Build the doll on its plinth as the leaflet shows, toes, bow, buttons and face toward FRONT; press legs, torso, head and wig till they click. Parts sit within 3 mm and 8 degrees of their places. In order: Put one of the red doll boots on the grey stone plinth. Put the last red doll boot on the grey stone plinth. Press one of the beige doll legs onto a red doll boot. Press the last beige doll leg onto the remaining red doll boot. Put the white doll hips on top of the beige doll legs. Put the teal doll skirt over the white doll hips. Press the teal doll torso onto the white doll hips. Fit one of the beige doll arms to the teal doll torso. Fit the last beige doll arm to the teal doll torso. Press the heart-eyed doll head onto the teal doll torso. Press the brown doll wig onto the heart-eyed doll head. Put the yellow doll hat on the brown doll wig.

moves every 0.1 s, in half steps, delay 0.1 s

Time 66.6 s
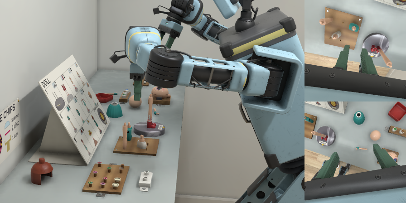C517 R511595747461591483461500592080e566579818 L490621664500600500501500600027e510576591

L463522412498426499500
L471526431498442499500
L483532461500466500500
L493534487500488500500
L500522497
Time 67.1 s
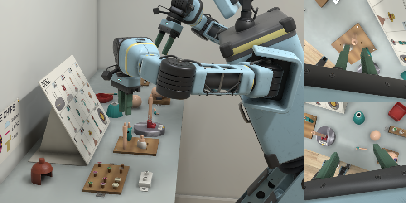C517 R511595747461591484461500592080e566579818 L481628643500600500444500583027e517580575

hold
L502500501
hold
hold
hold
L500516500
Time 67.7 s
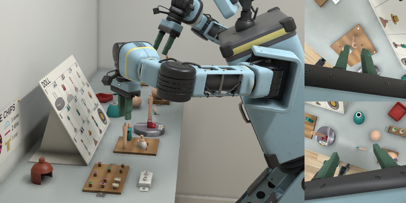C517 R511595747461591484461500592080e565579818 L481631643500600500443500582027e517581575

L500534500
L501548498499500502500
L501552498
L502544501
L502530501
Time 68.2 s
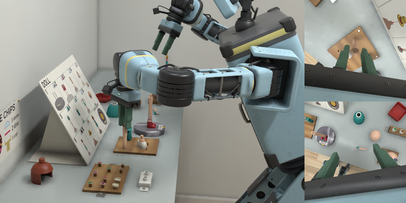C517 R511595747461591484461500592080e565579818 L481640643500600499443500582027e517586575

L500514500502500501500
hold
hold
L500500500500500500473
hold
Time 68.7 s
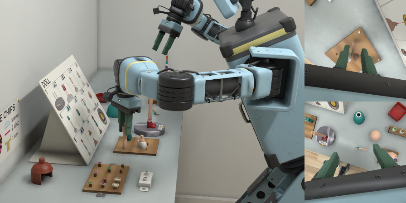C517 R511595747461591484461500592080e565579818 L482644643499600500443500582027e517588574

hold
hold
hold
hold
L500486500
L500468503
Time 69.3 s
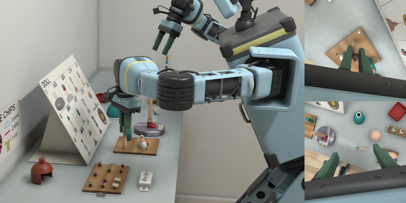C517 R511595747461591484461500592080e565579818 L482644643499600500443500582015e517588574

L506448518500494500500e495470509
L516440538500486500500
L530448568498476499500
L542460592500466497500
L546466603501462498500
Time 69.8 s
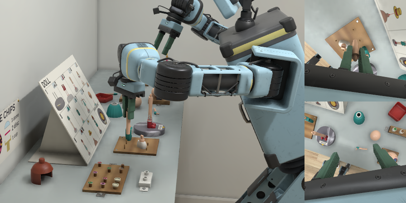C517 R511595747461591484461500592080e565579818 L485632651499600500435500576015e514581580

L544468605500462500500e471472584
L546468603500462500500e477466587
L545470600501462498500e483472586
L540480588501468498500e488482580
L530498568500474500500e493488563
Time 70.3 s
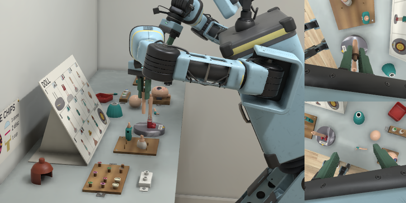C517 R511595747461591484461500592080e565579818 L498622679500600500412500548015e507573604

L517516539502484501500
L506528515
L500518503
L500506500
hold
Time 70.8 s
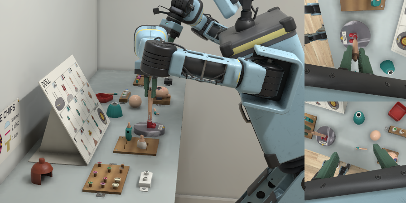C517 R511595747461591484461500592080e566579818 L503626689500600500407500536015e506574613

hold
L500508497
L501514496499502502500
L500514497
L500512500
L500512500
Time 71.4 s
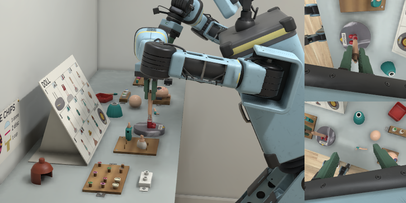C517 R511595747461591484461500592080e566579818 L503628689499600500407499537015e506575612

L500510500
L500506500
hold
hold
L500508500
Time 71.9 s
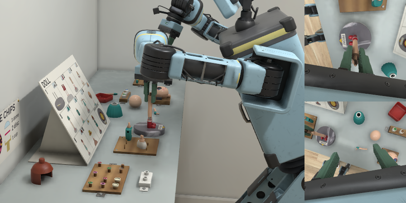C517 R511595747461591484461500592080e566579818 L503630689499600500407499537015e506576612

L500518500
L500518500
L500514500
L500514500
L500514500
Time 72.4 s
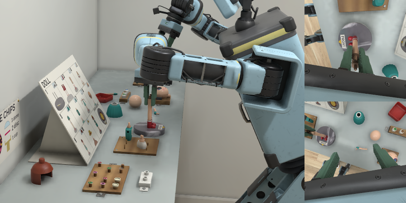C517 R511595747461591484461500592080e566579818 L503633689499600500407499537015e505578612

L500514500
L500514500
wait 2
L500506500
L500498500
L500496500
hold
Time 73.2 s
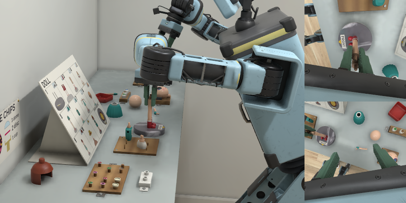C517 R511595747461591484461500592080e566579818 L503634689499600500407499537015e505578612

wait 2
L500498500
L500500500
hold
L500500500500500500510
L500500500500500500508
hold
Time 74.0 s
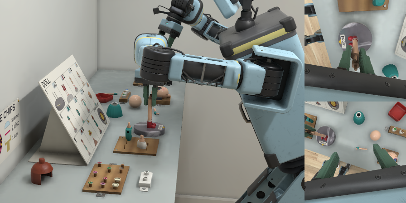C517 R511595747461591484461500592080e566579818 L503634689499600500407499537025e505578612

hold
hold
hold
L500484500
L500464500
L500440497
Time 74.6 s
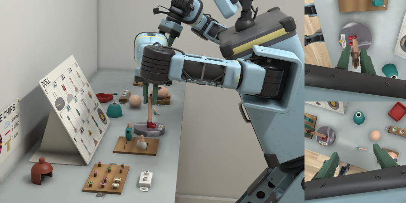C517 R511595747461591484461500592080e566579818 L503631689499600500407499537023e505577612

L499430492500504500506
L494460462498516499500
L489502427498530499500
L483534402501540498500e515524404
L482548394501544498500
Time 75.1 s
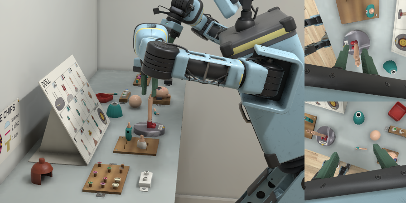C517 R511595747461591483461500592080e566579818 L501623678499600499414499552029e507573604

L482552391500546500500
L484550395500544500500
L486552412500536500500
L490550433500528500500
L496546463498516499500
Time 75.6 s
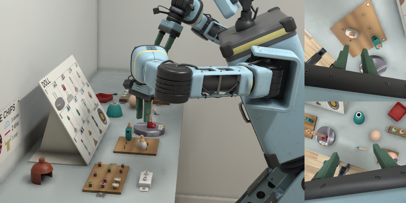C517 R511595747461591484461500592080e566579818 L496637651500600500440499580029e515583578

L497538488498506499500
L498520499
L500506500
hold
hold
L500512500
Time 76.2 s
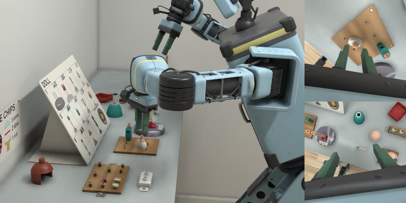C517 R511595747461591484461500592080e566579818 L496643647500600500444500583029e517587574

L500526500499498502500e499504502
L500534500
L502534501
L502532501
L500524500
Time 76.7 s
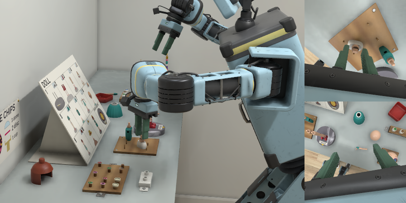C517 R511595747461591484461500592080e565579818 L496650647500600499444501583029e517590574

L500512500
hold
L500502500499500502471
hold
L500502500500500500500
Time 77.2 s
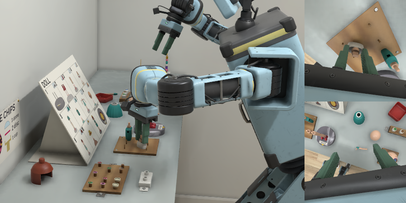C517 R511595747461591484461500592080e565579818 L496653648499600499444500583027e517591574

hold
hold
hold
L500484500
L500462503500502500500
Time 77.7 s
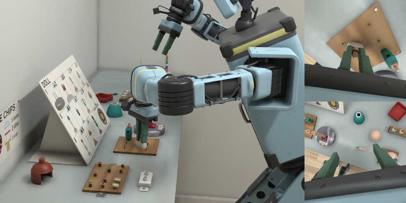C517 R511595747461591484461500592080e565579818 L496653647499600499444500583017e517591574

L502436520500508500500
L506420543500518500500
L509416569501532498500e470454560
L514418588501540498500
L515418597500544500500
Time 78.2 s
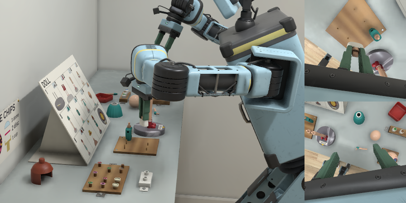C517 R511595747461591484461500592080e565579818 L498634659499600500460500592017e513583582

L514418598500544500500
L515420597501544498500
L515428594501542498500
L512454581500536500500e494468582
L511486563502530501500
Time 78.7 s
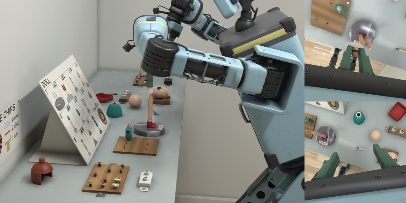C517 R511595747461591484461500592080e565579818 L502612687500600499503501600017e507570612

L507516536503518500500
L501532511
L497524500500500500500
hold
hold
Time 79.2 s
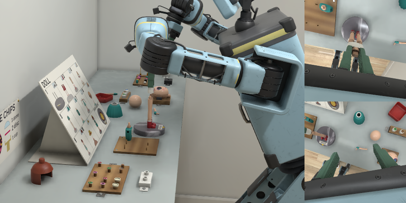C517 R511595747461591484461500592080e565579818 L503616692500600500511500599017e506572616

L500506500499498502500
L500514500499496504500
L500516500
L500512500
L500512500
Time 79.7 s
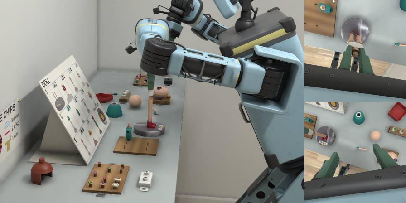C517 R511595747461591484461500592080e565579818 L503619692498600499509501600017e506573616

L500512500
hold
hold
hold
L500506500
L500510500
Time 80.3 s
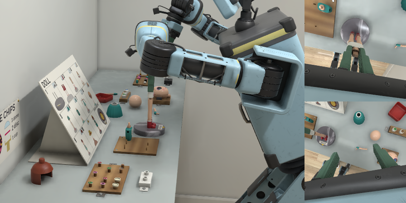C517 R511595747461591484461500592080e565579818 L503621692498600499509501600017e506574616

L500508500
L500502500500500500510
L500500500500500500508
L500500500
hold
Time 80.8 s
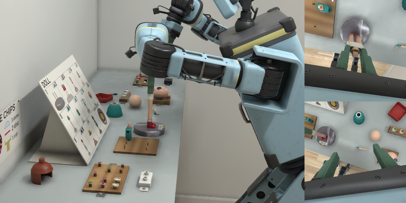C517 R511595747461591484461500592080e565579818 L503622692498600499509501600025e506575616

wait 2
R490510497500502500462 L500486500
R477524494500504497500 L500466500500500500540
R459540490501508493500 L499444492500502500540
R442554487502512491500 L497432478502506504540
R427568483503514490500 L495438445504516511534
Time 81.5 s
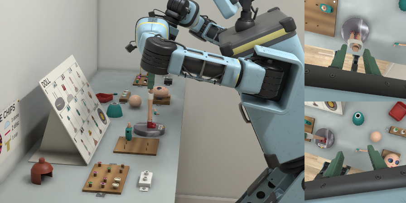C517 R506600746463592485464501593049e562581816 L503615691498600499510501600046e506571616

R419576479504516488500e441518458 L493452413506524518500
R418578478504518488500 L490460394509528520500
R418576481503518490500 L491462393509528520500
R418578481502518488500 L491462393507530521500e548504379
R421576483503516490500 L491460396507530521500e560502384
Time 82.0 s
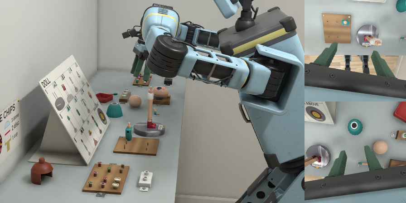C517 R485621741472596493479501598042e546588804 L501601668483598509531497595080e512568590

R437570486503512493500 L492458394508528522500
R453558488502508494500 L493462397508528522500
R471550495 L494478411506526518500
R486534499500502500500 L495494432504520514500
R494518501 L497512459504510508500
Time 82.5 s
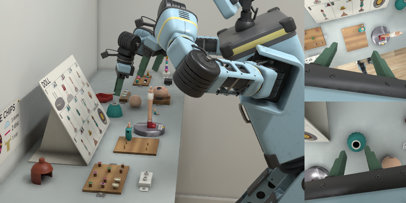C517 R469639738480598498488500599042e536595793 L499592641468592522556499583080e530573560

L498524486
R500500500 L498520499500500500500
hold
hold
hold
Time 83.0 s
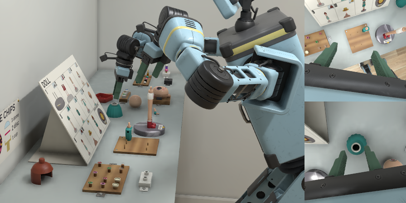C517 R469641738479598498489500599042e536596793 L498595635466590526560500580080e536577554

R496510502
R492520501500500497500
R492526501 L500500500
R493526499
R494524501
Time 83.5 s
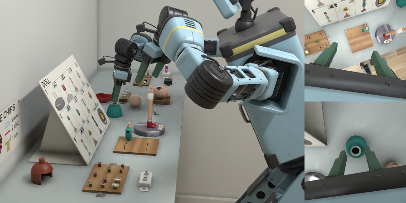C517 R467646738481598498489500599042e535597792 L498595635466591526560500580080e536577554

R496520499
R497510500
hold
R500500500
R500500500500500500460
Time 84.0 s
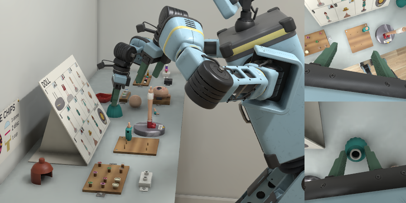C517 R466649738480598498489500599042e535599791 L498595635466591526560500580080e536577554

R500500500500500500460
R500500500500500500468
hold
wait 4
R500486500
R501468498
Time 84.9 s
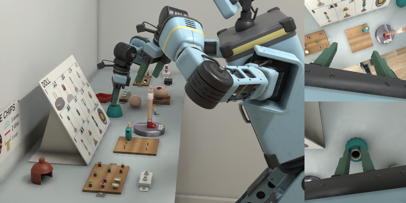C517 R466649738480598498489500599025e535599791 L498595635466591526560500580080e536577554

R507444491
R517428478500502500500
R534424458
R549426439500502500500
R555428431500504500500
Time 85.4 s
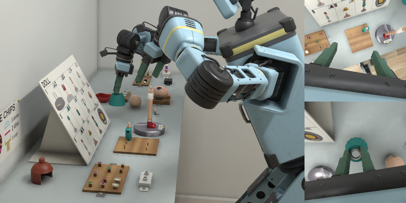C517 R471634733480598498490500599025e534592790 L498595635466591525560500580080e536577554

R555428431500504500500
R556428430500504500500
R556428430500504500500e483448461
R555428431500504500500e490428464
R554428433498504499500e492422455
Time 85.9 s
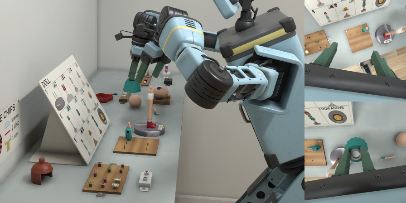C517 R486613713479598499494500600025e529581781 L498595635466591525560500580080e536577554

R554430433498504499500e498422455 Le498500499
R551438436e499434450
R542468447500502500500e497462459 Le503496500
R533504462
R517522478
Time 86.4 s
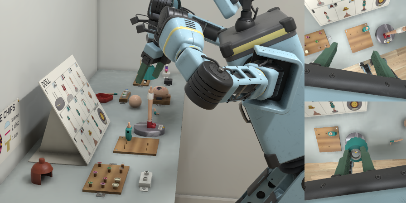C517 R500597695479598500497500600025e527563769 L498595635466591525560500580080e536577554

R506532492
R500520500
hold
hold
hold
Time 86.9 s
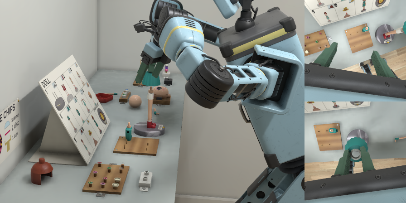C517 R502602693479598500497500600025e526565768 L498595635466591526560500580080e536577554

R498506499501502498500
R498512499
R500514500
R500514500
R500512500
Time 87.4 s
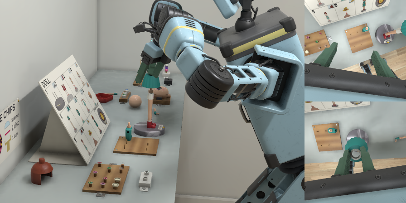C517 R502604692480598500498499600025e526566767 L498595635466591526560500580080e537577554

R500510500498502499500
R500506500
R500502500500500500500
hold
R500500500
R500502500
R500514500
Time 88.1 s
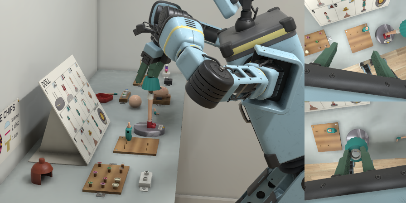C517 R502606692480598500499500600025e526567768 L498595635466591526560500580080e537577554

R500526500
R500536500
R500542500
R500542500
R500538500
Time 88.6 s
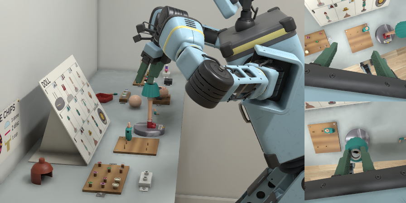C517 R502614693480598500499499600025e525571768 L498595635466591526560500580080e537577554

R502528501
R502518501
R500508500
R501502498500500500512
R501500498
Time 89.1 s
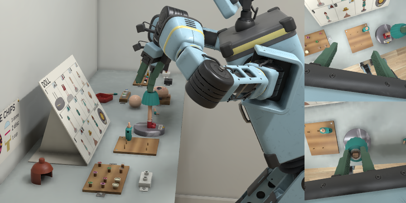C517 R502621693480598500499499600025e524575769 L498595635466591526560500580080e537577554

hold
hold
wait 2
R502486501 L495512509498496496467
R504468501500500500540 L488528521495490491500
R505450507500498500540 L482550539492484484500
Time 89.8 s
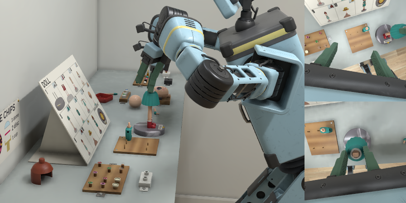C517 R502620693480598500499499600037e524575769 L498596636467591525559499581071e535577555

R506440518499496502540 L473568553491478480500
R508446547498490506528 L469580565489472476500
R510458580498484509500e539484582 L468588572488468473500e430514588
R513462600498482512500 L469590575487468472500
R514460604497480513500 L469586570488468473500
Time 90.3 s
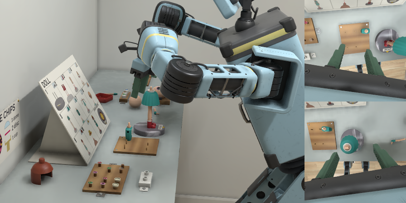C517 R504606702476597497491501600080e530568779 L491615651483598510538497592047e518579573

R514462604497478513500 L475578557492474478500
R516462605498478512500 L480570541494482485500
R516460605500480513500 L490556522496490492500
R514462601500480513500e592514581 L497540507
R513476587500482510500e586516566 L500522500
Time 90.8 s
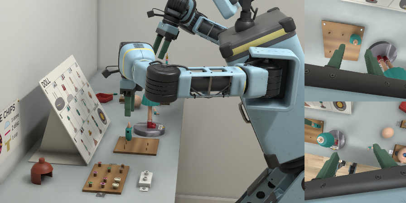C517 R509595732465593489471501596080e551572807 L485635665500600500518500598047e509588592

R510492567498486509500
R506514538499492504500
R502526514
R499520502
hold
